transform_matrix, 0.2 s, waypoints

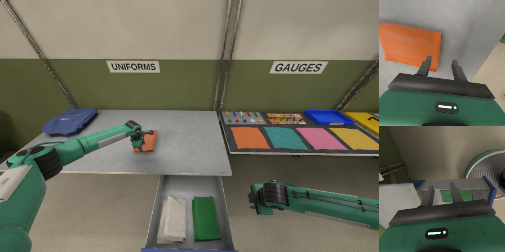R 374 -303 888, 25 -1 -97, -97 2 -25, 41. L 717 324 885, 17 1 -99, -99 -3 -17, 53. Base. Head 0 40. Camera 140 0 1562, 76 0 -64, 0 -100 0
right matrix: -0.016 -0.969 0.246 0.374 -1.000 0.015 -0.006 -0.303 0.002 -0.246 -0.969 0.888; gripper: 0.041
left matrix: 0.034 -0.986 0.166 0.717 -0.999 -0.032 0.013 0.324 -0.008 -0.166 -0.986 0.885; gripper: 0.053
base: 0.000 0.000 0.000
head: 0.001 0.697

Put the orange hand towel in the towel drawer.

right matrix: -0.017 -0.967 0.254 0.376 -1.000 0.016 -0.007 -0.313 0.003 -0.254 -0.967 0.887
left matrix: 0.034 -0.984 0.173 0.732 -0.999 -0.032 0.017 0.333 -0.011 -0.173 -0.985 0.880
